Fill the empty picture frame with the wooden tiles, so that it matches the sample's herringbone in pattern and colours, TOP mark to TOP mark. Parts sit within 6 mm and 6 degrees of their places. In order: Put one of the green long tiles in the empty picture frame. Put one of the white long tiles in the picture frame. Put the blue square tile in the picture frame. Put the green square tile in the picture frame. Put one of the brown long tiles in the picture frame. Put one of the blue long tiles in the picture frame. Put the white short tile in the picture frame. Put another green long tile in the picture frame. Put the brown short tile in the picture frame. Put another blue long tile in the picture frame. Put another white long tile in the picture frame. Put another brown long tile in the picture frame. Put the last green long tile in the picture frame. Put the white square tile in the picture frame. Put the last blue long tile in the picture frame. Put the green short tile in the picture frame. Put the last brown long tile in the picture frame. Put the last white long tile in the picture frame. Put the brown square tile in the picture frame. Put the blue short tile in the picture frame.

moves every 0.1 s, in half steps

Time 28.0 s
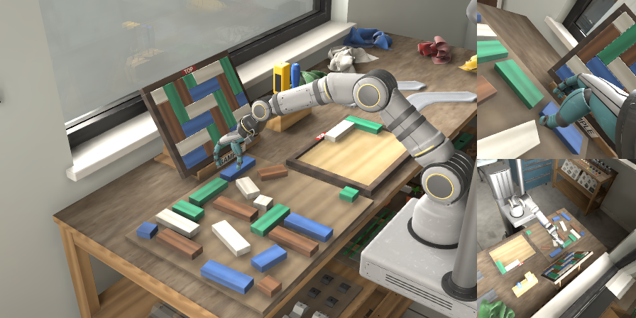C531 R484721604495599491411500546052t513507605i518571605m503571605e577647565

R391500396496492503500
R393500396496492501500
R393500396496492503500
R397498397496492503500
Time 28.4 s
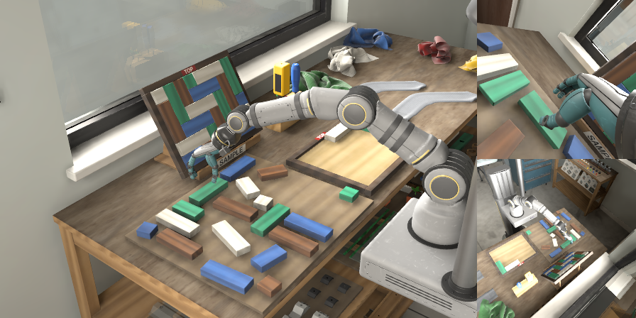C531 R467721588495599488409500542052t513507605i518571605m503571605e567655558

R411498411498492502500
R427498427498494502500
R455500454
R477500477
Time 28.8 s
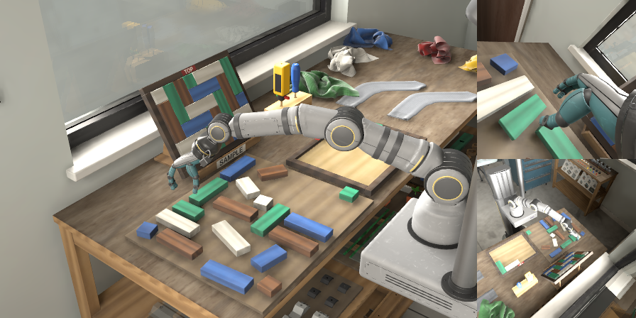C531 R456721577495599488408500539052t513507605i518571605m503571605e559666553

hold
hold
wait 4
R502498502
R505498503
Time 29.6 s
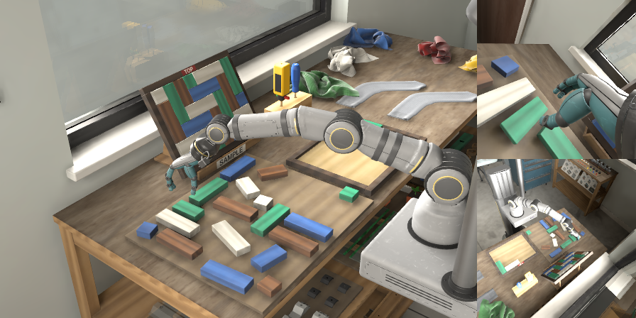C531 R455721576494599487408500539052t513507605i518571605m503571605e558667553

hold
hold
R502498502
hold
hold
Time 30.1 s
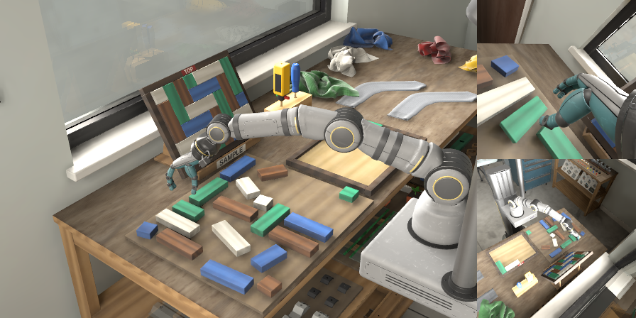C531 R456721576494599487408500539052t513507605i518571605m503571605e559666553

B500504500
B500516500
B499532500
B499545499
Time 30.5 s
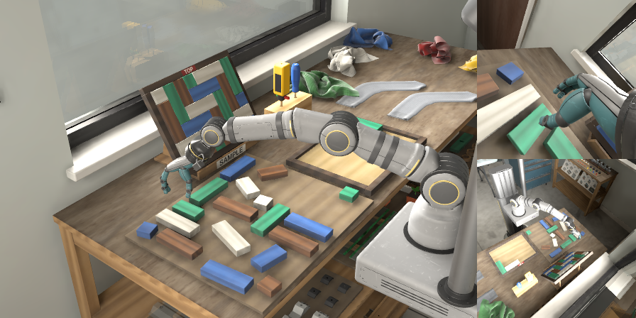C531 R451721570494599487408500539052t513507605i518571605m503571605e555666548

B499553499
B499555499
B499551499
B499540500
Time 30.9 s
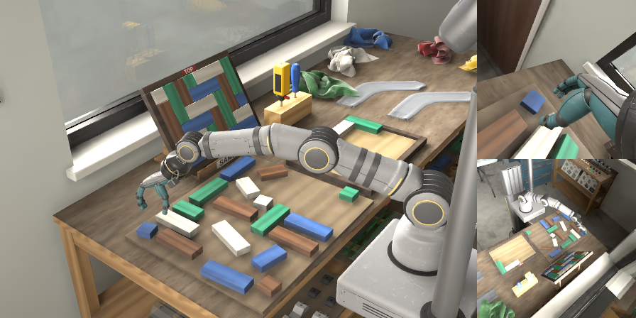C531 R437721553494599488408500540052t513507605i518571605m503571605e542666531

R503498504 B499524500
hold
hold
hold
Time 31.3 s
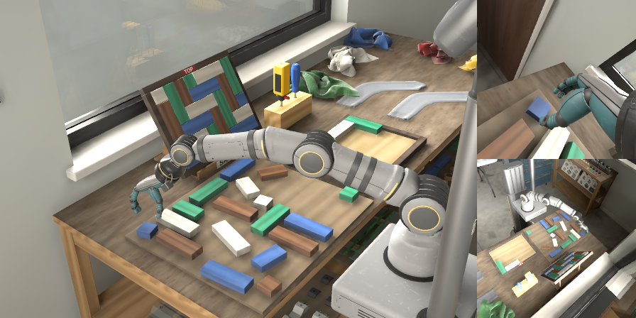C531 R435721550494599487408500540052t513507605i518571605m503571605e538666526

hold
hold
hold
R496522501
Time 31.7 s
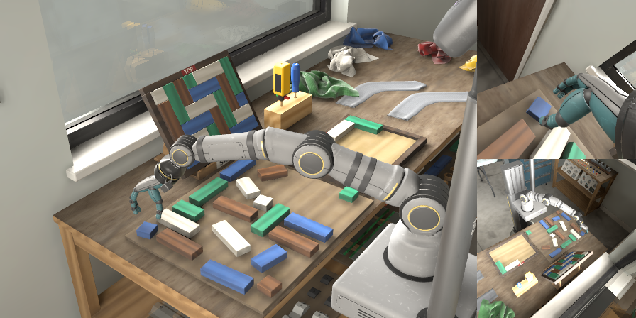C531 R435721550494599488408500540052t513507605i518571605m503571605e538667526

R492546499500498500500
R490564497
R494562499t500503500i500498500m500497500
R496546499t500508500i500492500m500492500
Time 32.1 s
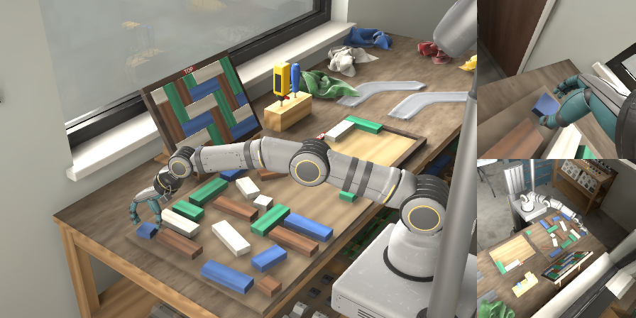C531 R434730550495599488408500539049t513508605i518570605m503570605e536672526

R500526500t500504500i500494500m500494500
Rt500505500i500497500m500499500
Rt500501500i500498500m500498500
Rt500504500i500495500m500495500
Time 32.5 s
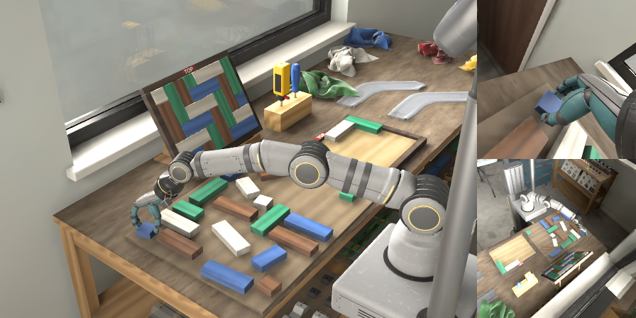C531 R434732550494599488408500539040t513513605i518565605m503565605e536673526

Rt500499500
Rt500502500i500499500m500500499
Rt500509499i500497499m500500499
R500494502t501515498i500494499m500499500
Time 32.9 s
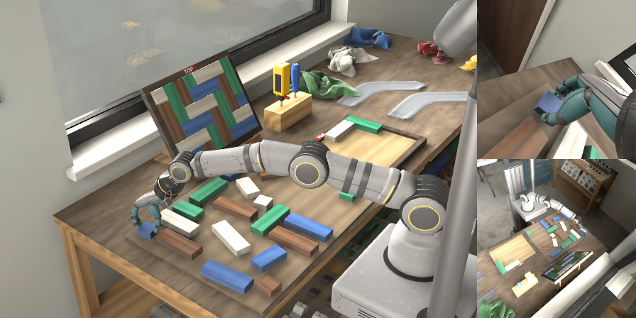C531 R434732550494599488408500539038t513514605i518564605m503564605e536673527

R500472502t501515497i500492498m500496499
R505444503t501514497i499490498m500494499
R521416517498506498500
R545406534498512498500
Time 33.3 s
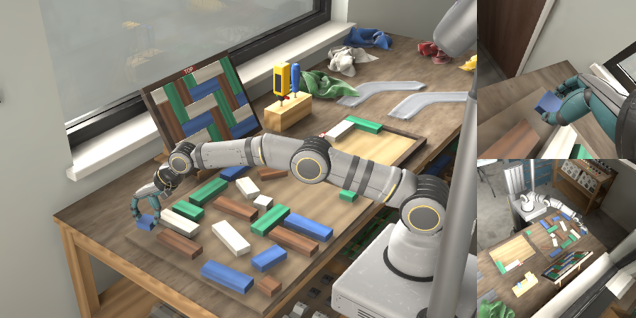C531 R435724551494599487408500540036t513515604i517563605m503564605e537670526

R575426558497522496500t501514498
R601456577497530496500
R617482587497536494500
R626494594497538494500
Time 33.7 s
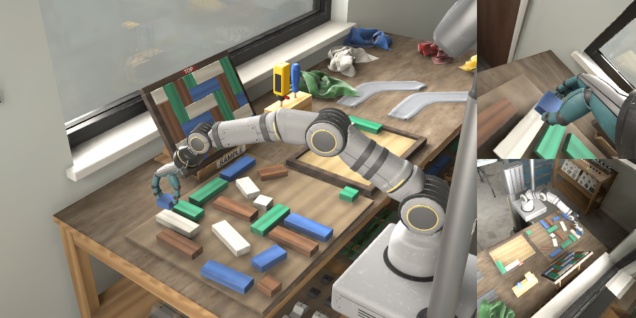C531 R449717562494599487416502554036t513514604i517563605m503563605e545654528

R628498593497538494500
R629498597497540494500
R628498595495540495500
R628498595495540497500
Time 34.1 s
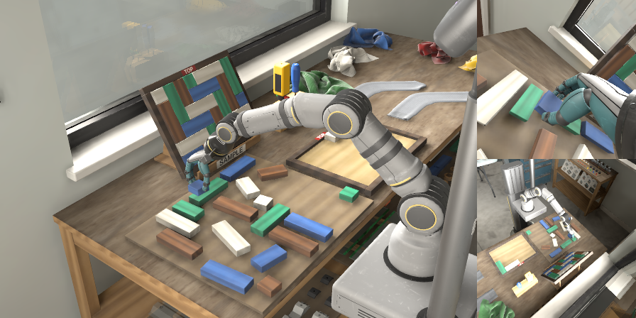C531 R469717577493599486429505570036t513514605i517563605m503563605e555643528

R630500593497538496500
R630500591497538496500
R630500591497538496500
R630500591498538498500
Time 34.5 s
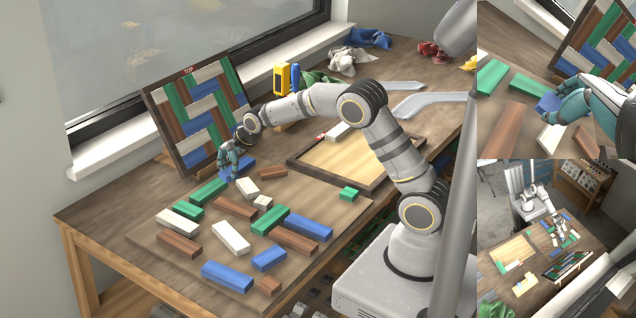C531 R489717591492599486445507583036t513514605i517563605m503563605e562638529

R630500591498538498500
R630500591500540498500
R631498589500540498500
R631500589500540498500
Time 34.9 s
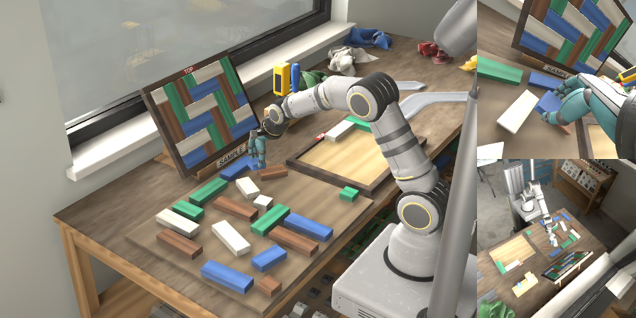C531 R509717605490599488464508593036t513514605i517563605m503563605e568635531

R631500587500538500500
R631500587502538500500
R631500585502538500500
R633498585502538500500
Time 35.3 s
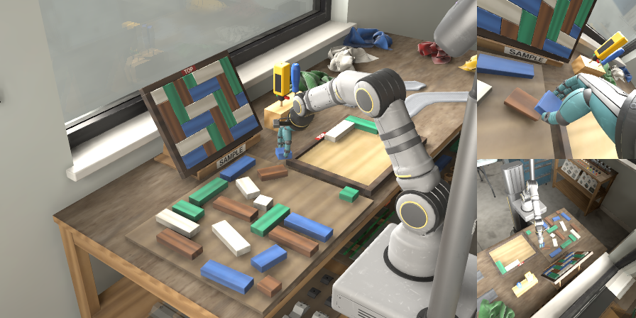C531 R530717619487599491484507598036t513514605i517563605m503563605e572634534

R633500585502538500500
R633500585504538499500
R633500585504538499500
R635500582504540499500
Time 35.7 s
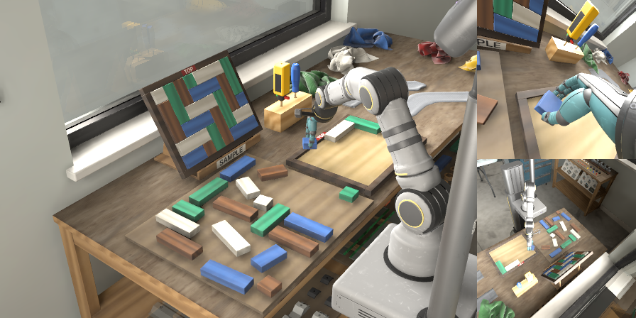C531 R550717632485599495504506600036t513514605i517563605m503563605e575635539

R635500582506540499500
R634500580506540497500
R634500580506538497500
R634500578506538497500
